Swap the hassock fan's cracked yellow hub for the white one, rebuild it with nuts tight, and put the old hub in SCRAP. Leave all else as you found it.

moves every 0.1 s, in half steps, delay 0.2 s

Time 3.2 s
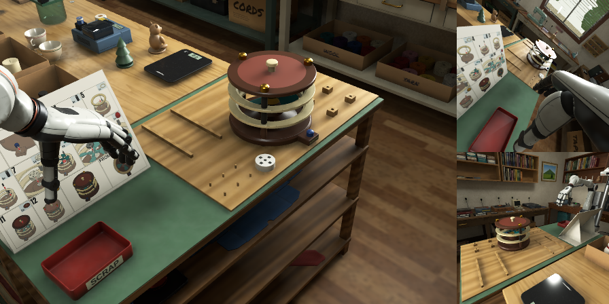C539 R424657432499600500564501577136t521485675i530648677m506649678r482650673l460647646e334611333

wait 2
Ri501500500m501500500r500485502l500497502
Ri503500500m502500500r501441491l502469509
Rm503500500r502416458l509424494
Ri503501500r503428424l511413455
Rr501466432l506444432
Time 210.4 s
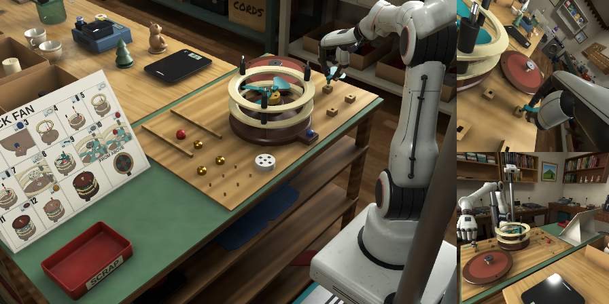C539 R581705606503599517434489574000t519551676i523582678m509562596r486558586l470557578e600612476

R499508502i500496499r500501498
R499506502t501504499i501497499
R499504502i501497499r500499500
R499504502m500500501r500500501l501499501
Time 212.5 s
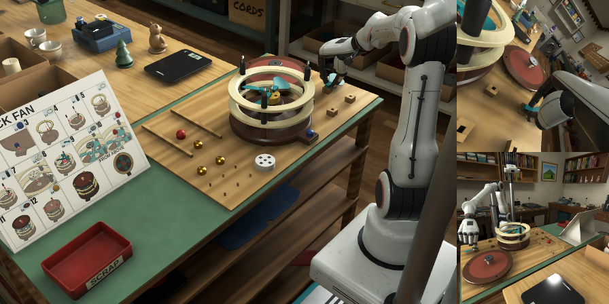C539 R581711607503598517434489574000t519551676i523583678m509563596r486559586l470557578e600613478

R500500500t500499500i500501500
Ri500501500
Rt500498500i500502500
Rt500497500i499503500
Rt500495500i499504500
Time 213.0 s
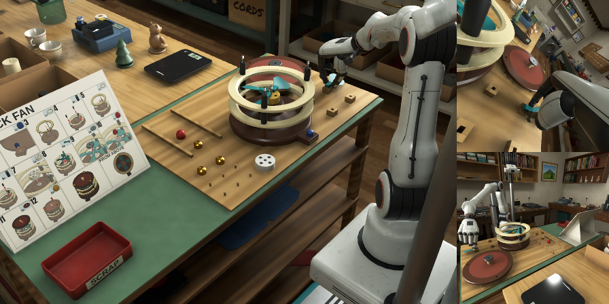C539 R581711607503598517434489574002t519550676i523584678m509563596r486559586l470557578e600613478

Rt501495500
Rt501496500i500502500
hold
Rt501499500m500500503r500500503l500500502
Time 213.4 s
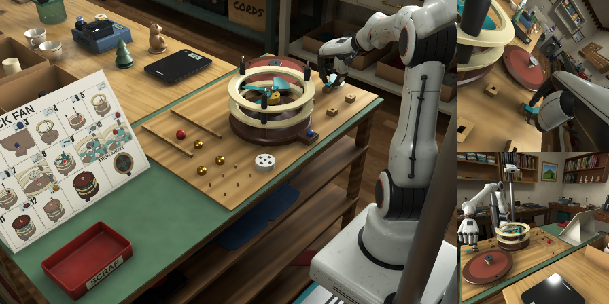C539 R581711607503598517434489574008t519546676i522587678m509563596r486559586l470557578e600613478

Ri499501500r500498504l501498504
R501494498t501500501m500500503r500497505l501498504
R499476498t501500501m500500503r500498504l501499504
R499454498m500500503r500500503
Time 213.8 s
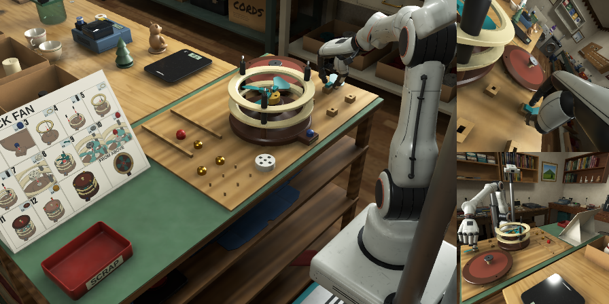C539 R581711607503598517434489574010t520544676i522589678m509563599r486557590l470555581e600613478

R487436488498498499500t501500500m500500503r500501502
R471426477498496501500m500500503r500501502l500500501
R458416467495494503500
R451416461495490503500m499500502l500500501
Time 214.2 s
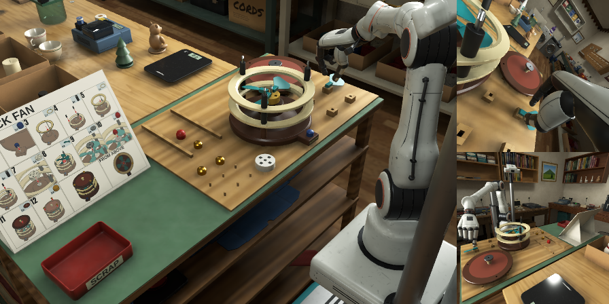C539 R577698604502599517433489573010t521544677i522589678m509562603r486557593l470555584e600612473

R446416457495488503500m499499502
R444422455493490502500
R439428451493490502500
R432438447493488504500
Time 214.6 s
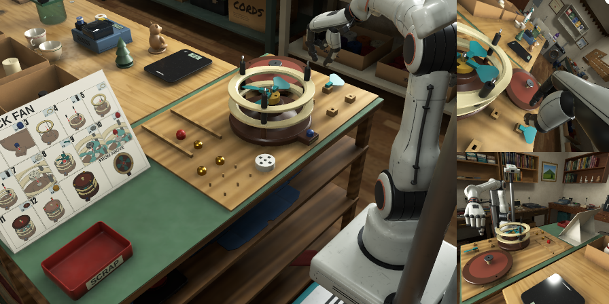C539 R566680595500599514428490568010t521544677i522589678m509562605r486557594l470555585e599610465

R425452443493488504500
R420466437493490504500
R418484437493490504500
R416498436493488504500i501500500
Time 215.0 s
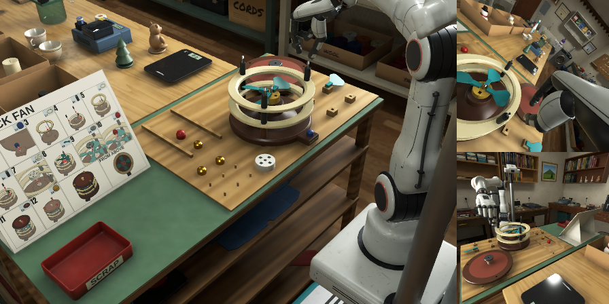C539 R550670583497600509423492563010t521544677i522589678m509561605r486557594l470555585e599610458

R429510444493488502500m499500500
R448518458495492503500
R469520477497494503500
R488518490
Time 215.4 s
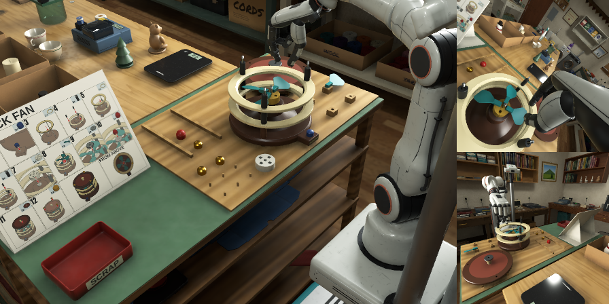C539 R534671571496600505418494557010t521544677i523588678m508562605r486557594l470555585e599610454

R499510498
hold
Rm499500500
hold
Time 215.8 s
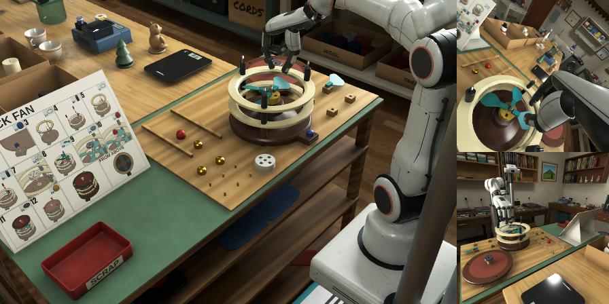C539 R533674569495600504418493556010t521544677i523588678m508562605r486557594l470555585e599610454

R500500500
R497510495500498500500i501500500
R495522488498496499500m499500500
R493532488500496500500
R495540490499496502500i501501500
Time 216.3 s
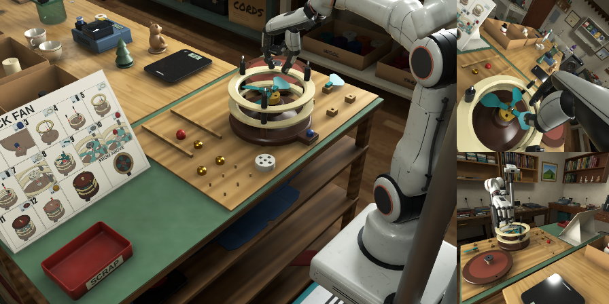C539 R532676569495600504417493555010t521544677i524588678m507562606r486557594l470555585e599610454

R498540493i501501500m499500500
R501538496i501501500
R501532498i501501500
R500524500
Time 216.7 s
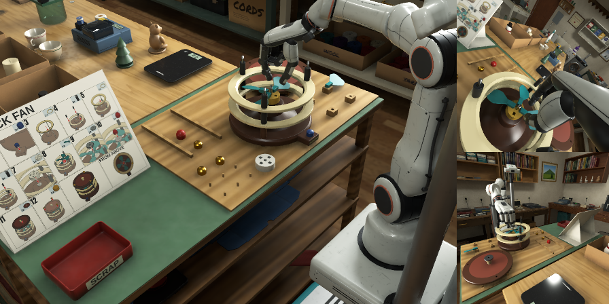C539 R531684567494600503416493553010t521544677i526588678m506562606r486557594l470555585e599610455

R502516499
R502508501m499500500
hold
R501500498
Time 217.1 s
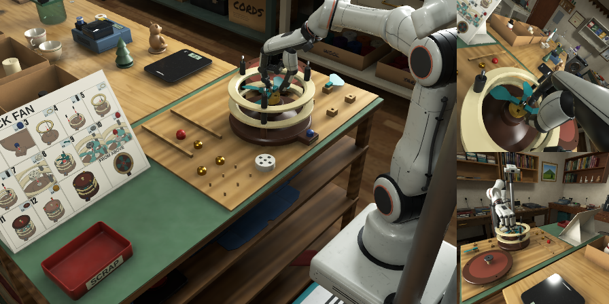C539 R531689567494600503416493554010t521544677i527588678m506562606r486557594l470555585e599610455

Rt500502500i499502500
Rt500505500i500496500
Rt500505500i501492500m499500500
Rt500505500i501491500
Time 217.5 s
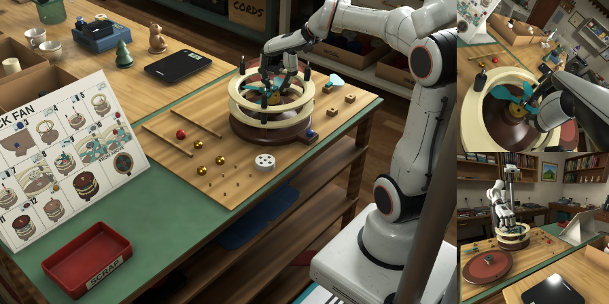C539 R531689567494600503416493554009t521545677i526589678m505562606r486557594l470555585e599610455

Rt500505500i500502500m499500500
Rt500501500i500498499
Rt500503499i501494498m499500498r500500498l501500499
Rt501503498i500493498m500499495r500500496l501501496
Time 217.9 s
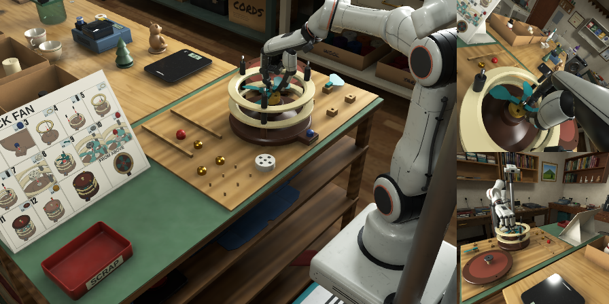C539 R531689567494600503416493554002t521551677i527586679m504562606r486557594l470555585e599610455

Ri499492498m501499495
Rt500504499m502499495r500500496l501501496
Ri498491497m502500495r500500496l501501496
Rt501504499m502500495r500500496
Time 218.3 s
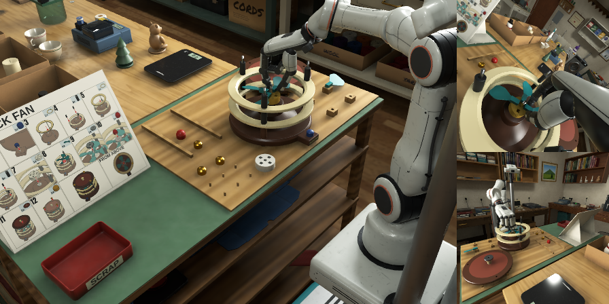C539 R531689567494600503416493554000t521552676i527585679m505562602r486557590l470556581e599610455

Rt501504499m502500496r500501496l500501497
Ri499494498m501500496r499501496l500501497
Rm501500496r499501496l500501497
R503498497500510500500i500495499m501501496l500501497
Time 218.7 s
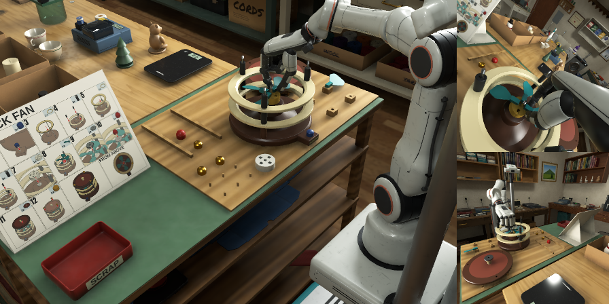C539 R531689567494600503416493554000t521552676i525583678m508562596r486558585l470557577e599610455

R506498495500524500500t501502499i500498499m501501498r500502498l500500499
R507498492500534500500t500502499i499498499m501501501r500501501l500499501
R507500490501540498500i499497499m500500503r500501502l501499502
R509498490502544499500t500504499
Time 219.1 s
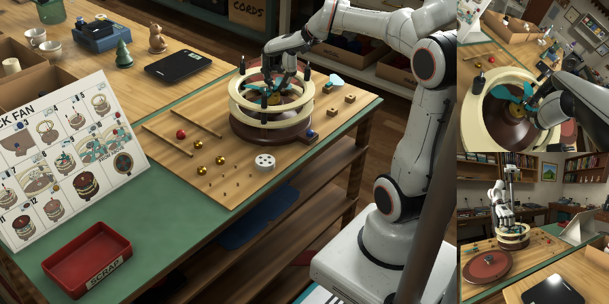C539 R532689566494600503423493564001t521551676i524583678m509563592r486559582l469558574e601610451

R507498492502542501500i500495499m500500501
R505498491502540501500t501505499i501494499m500500499r500500499l500501499
R503498488501540498500t500505499m500501497r500501498
R503498488501540498500t500506498r500501497l500501498
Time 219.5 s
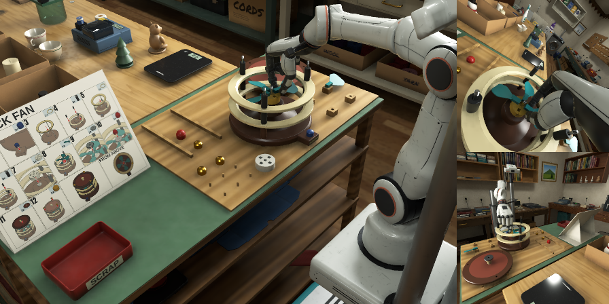C539 R533690564495600505447493585000t520551676i523583678m509562594r486560584l470557576e605611444

R503498488501542498500i501494498m500501498
R501498488501546498500m500500498
R502498486501550498500
R500498485501552498500
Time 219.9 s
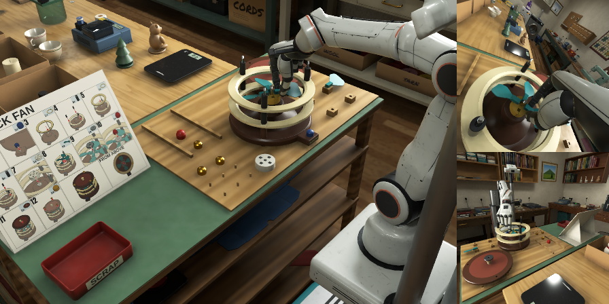C539 R534690562497600506477494597000t520552676i523583678m509564592r486560581l469559574e608611444

R499498487501554498500
R498498487499554498500
R496500486499554498500t498505499r499501499l500500499
R496500486499554498500
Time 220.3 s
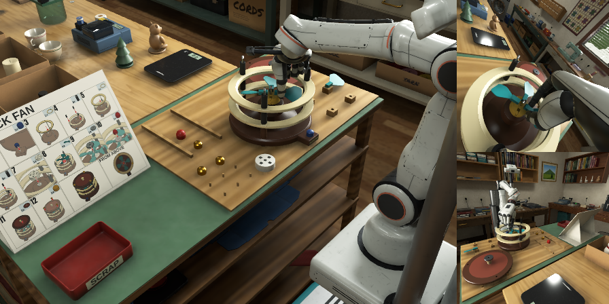C539 R534689559500600508517493598000t521552676i523583678m509563590r486560581l469559574e605610449

R494500486497554497500
R493502488496552499500
R491502489496552499500
R491500489497554497500
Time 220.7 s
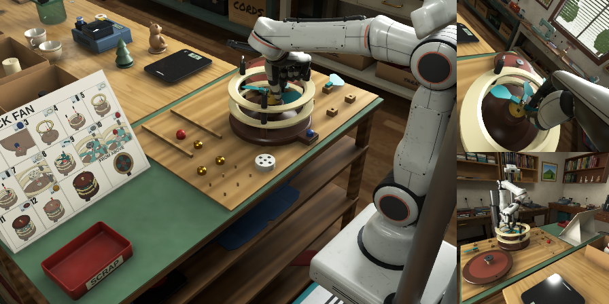C539 R533689556503600507555493583000t520551676i523583678m509563590r485561580l469559573e595610458

R491500489497550497500
R492502491498544499500
R495502494498532499500
R497500495498520499500
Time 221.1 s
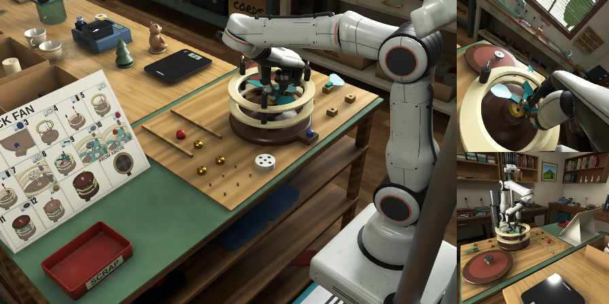C539 R531689554505600505583493555000t520551676i523583678m509563590r485561580l469559573e583612467

R499500496498510499500
R501500498498504499500
R502500499
hold
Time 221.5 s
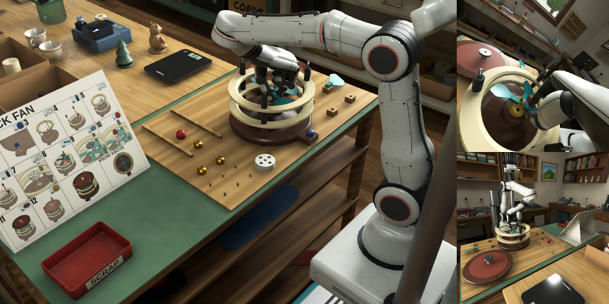C539 R530689554506600504590493543000t520551676i523583678m509563590r485561580l469559573e580613470

hold
R503490497
R503482497
R502474499
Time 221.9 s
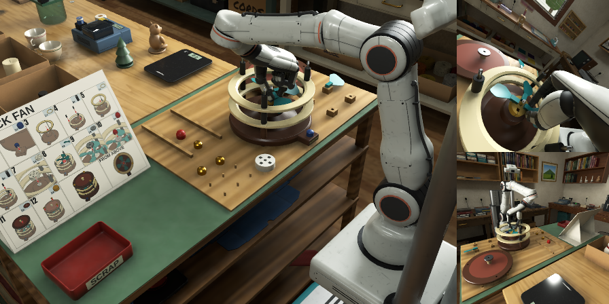C539 R530689554506600504590493543000t520551676i523583678m509563590r485561580l469559573e580613470

R502470499t501504499i500496499m500500501r500499501l501500501
R506454502500498500500t502502499i500497499m500499503r500499502l501499502
R513436506500494500500m500499504r500498503l501499503
R534422518498474499500t501503499m500499504r500499503l501499503
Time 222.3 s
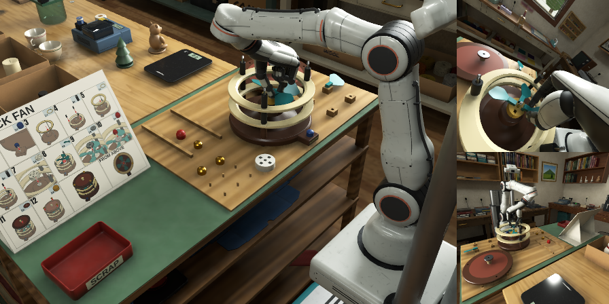C539 R530684553506600503590493543000t519551676i523583678m509563591r485560581l469559573e581613469

R558420531498454499500m500500503r500499503
R576422539500446500500t500504499
R583430543501444498500t500505499i500496499r501500500
R589446546501442498500t501506499m500500499r500501498l501501499
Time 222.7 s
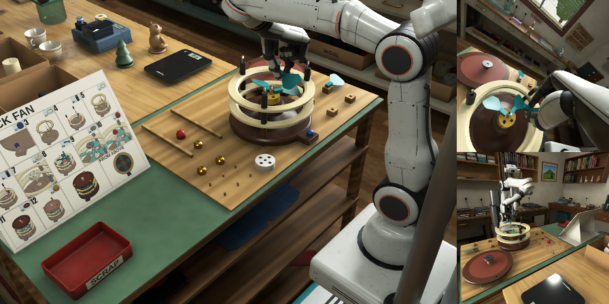C539 R538667558506600503577494563000t519551676i523583678m509562595r486559585l469557577e592610462

R592466550502442499500i500495499m500501497r500501497l501501498
R597482553504442499500i501494498r499501497l500501498
R597496553502444499500t501506498i501493498m500501497r500501497l500501498
R590518549504448499500m500500498
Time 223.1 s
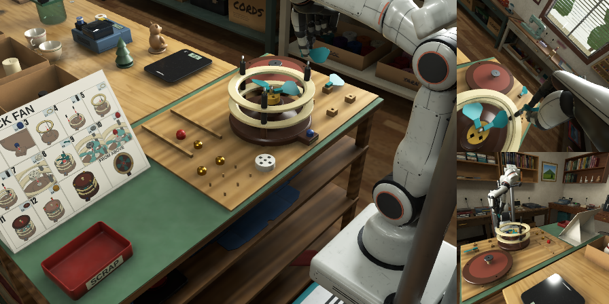C539 R558657569505600503542495590000t519552676i522583678m509563594r486560583l470558575e603610448

R585536545504452499500
R570546537504454499500
R556550531506456500500
R545552524506458502500
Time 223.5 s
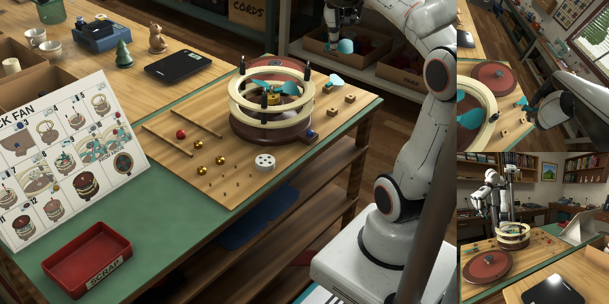C539 R576662579504600504504496600000t519551676i523582678m509563591r486561581l469559574e601611444

R540556520504460501500
R536562519502460499500
R536564519502460499500
R534566518502460501500
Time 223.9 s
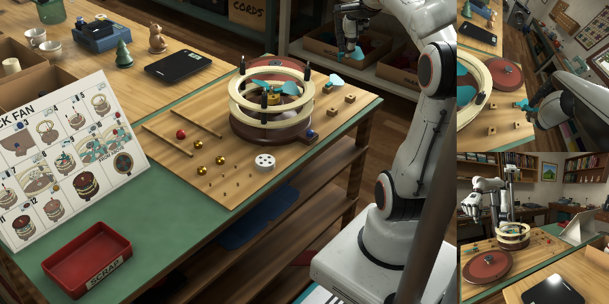C539 R586674585502600506471494596000t519551676i523582678m509563591r486561581l469559574e599610448

R534576518502458501500
R532580518502460501500
R529574517502462501500
R523560513500468500500
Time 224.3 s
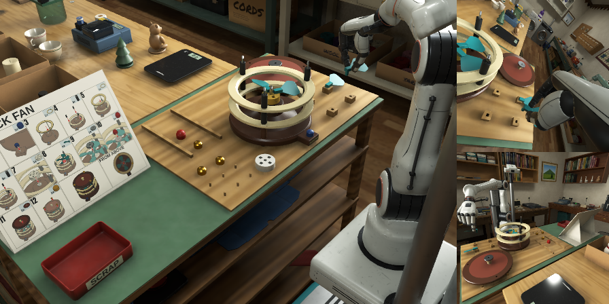C539 R593690589500600508442494581000t519551676i523582678m509563591r486561581l469559574e600610461

R517540507500480500500
R510522503500490500500
R504508501500496500500
Rt501506499i501495499m500500499
